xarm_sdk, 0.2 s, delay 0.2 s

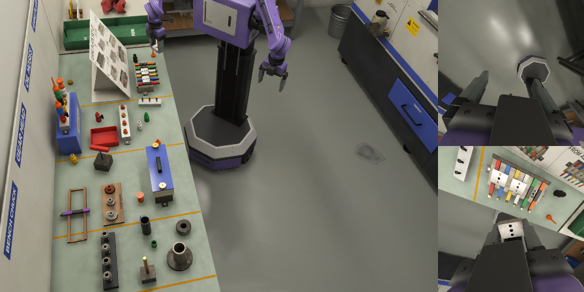R 412 -185 196, 0 0 -100, -21 -98 0, 47. L 377 431 247, 0 0 -100, 0 -100 0, 94. Base. Camera 1640 868 1351, -57 -30 -76, -53 85 6
right.set_servo_cartesian([411.5, -185.5, 195.9, 180.0, -0.3, -12.0])
right.set_gripper_position(429)
left.set_servo_cartesian([376.9, 431.1, 246.8, -180.0, -0.2, 0.0])
left.set_gripper_position(850)
base.move(0.0, 0.0, 0.0)

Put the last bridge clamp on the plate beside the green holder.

right.set_servo_cartesian([414.6, -185.4, 195.1, 179.9, 0.0, -12.0])
right.set_gripper_position(338)
left.set_servo_cartesian([380.2, 431.1, 245.6, -180.0, 0.0, 0.0])
base.move(-2.0, 0.0, 0.5)
